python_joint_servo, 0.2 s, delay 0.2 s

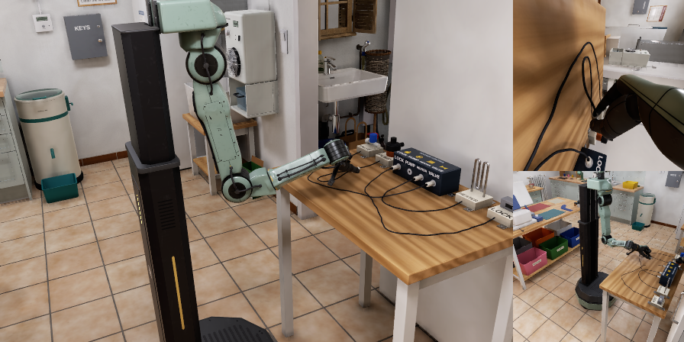R joints 18 3 108 56 -81 -127, 615 20 55, 81 9 -57, -10 99 2, 3, tips 19 40 148, 21 71 150, 9 54 76, -13 50 68. Torso joints 663. Base. Camera -312 -1353 753, 34 86 -39, 92 -39 -5
arm.servo_j([0.319, 0.054, 1.887, 0.986, -1.407, -2.214])
arm.gripper.move(0.003)
arm.move_thumb(0.019, 0.040, 0.148)
arm.move_index(0.021, 0.071, 0.150)
arm.move_middle(0.009, 0.054, 0.076)
arm.move_ring(-0.013, 0.050, 0.068)
torso.move(0.663)
base.move(0.000, 0.000, 0.000)

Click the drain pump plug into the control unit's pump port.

arm.servo_j([0.383, 0.225, 1.727, 1.003, -1.434, -2.217])
arm.gripper.move(0.000)
arm.move_thumb(0.020, 0.047, 0.146)
arm.move_index(0.022, 0.063, 0.148)
arm.move_ring(-0.013, 0.052, 0.068)
